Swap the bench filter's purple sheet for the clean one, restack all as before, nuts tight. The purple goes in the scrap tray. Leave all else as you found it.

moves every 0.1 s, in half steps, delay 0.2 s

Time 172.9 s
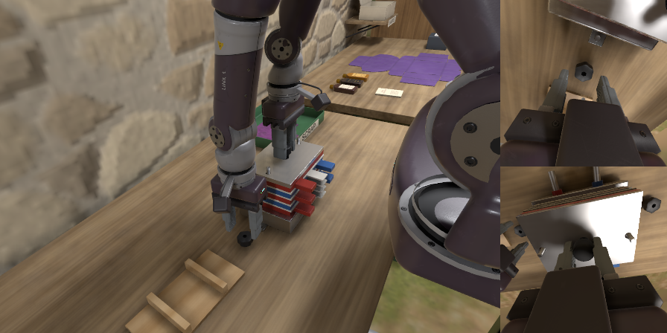C534 R514592398500600500555500584031e548474391 L490616362500600500591500458048e508494346

hold
hold
R502484500
R502460500
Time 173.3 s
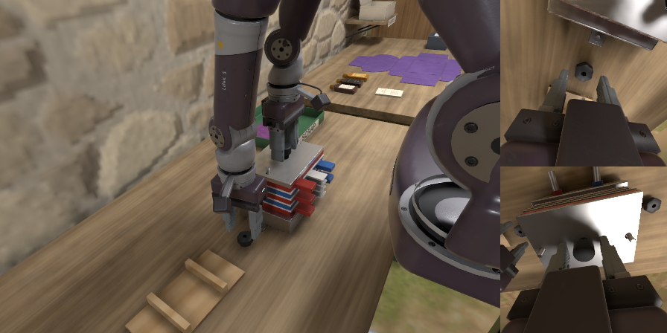C534 R514593398500600500555500584050e548475391 L490616362500600500591500458048e508494346

R509452509500490500497
R521464530500474500500
R533480553500458500500
R545492570500444500500
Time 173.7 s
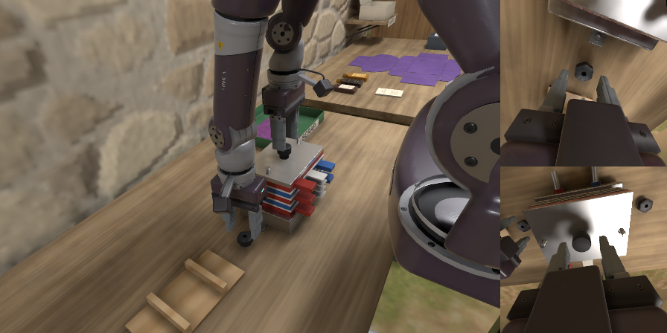C534 R515585399500600500550500586047e552470391 L490616362500600500591500458048e508494346

R547498578500438500500
R550498580500434500500
R550498580502434500500
R552500582502434500500
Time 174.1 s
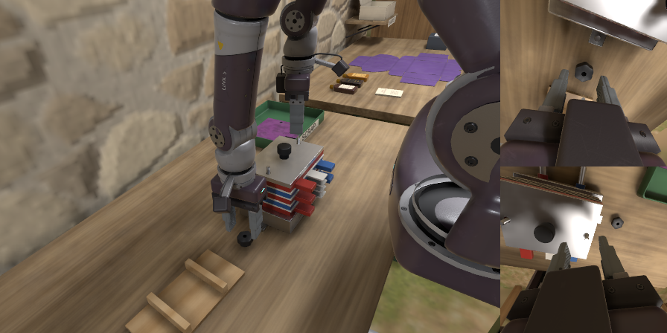C534 R524584414500600499512501599047e557468399 L490616363500600500591500458048e507494346

R547512572502440500500
R538534559502450500500
R526562540502466498500
R512586519
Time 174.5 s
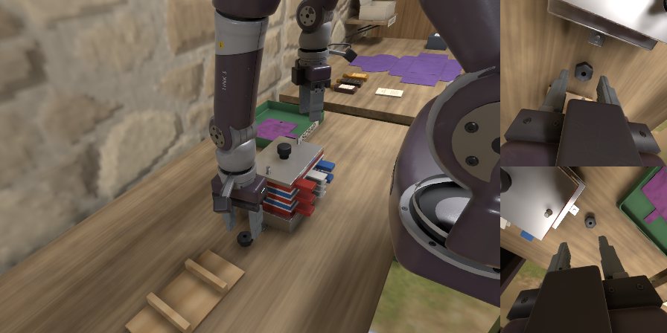C534 R534586430499600499467500594047e563468408 L491616363500600500591500458048e508494346

R504600504502496500500
R502602498
R502588498
R502566498
